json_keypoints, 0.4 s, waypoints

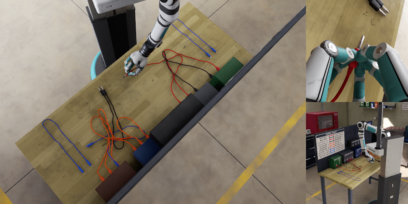R 366 -42 70, 19 -68 -71, -98 -4 -22, 7, tips 0 -11 141, 7 -3 140, 6 7 141, -4 13 143, -12 -9 144. Base. Camera 952 -174 1351, -27 15 -95, 37 93 4
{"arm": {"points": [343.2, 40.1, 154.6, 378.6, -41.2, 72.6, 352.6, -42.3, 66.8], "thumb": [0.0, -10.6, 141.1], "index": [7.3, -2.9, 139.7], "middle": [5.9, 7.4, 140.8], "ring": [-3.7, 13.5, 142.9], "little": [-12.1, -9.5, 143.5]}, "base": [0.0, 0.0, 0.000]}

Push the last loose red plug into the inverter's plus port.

{"arm": {"points": [391.7, -40.2, 151.2, 458.4, -97.6, 69.0, 441.5, -107.4, 64.5], "thumb": [0.0, 0.0, 133.7], "index": [-8.2, 2.9, 128.0], "middle": [-5.8, -7.9, 126.1], "ring": [6.6, -8.3, 125.3], "little": [10.4, 3.9, 125.5]}, "base": [0.1, 0.1, 0.000]}
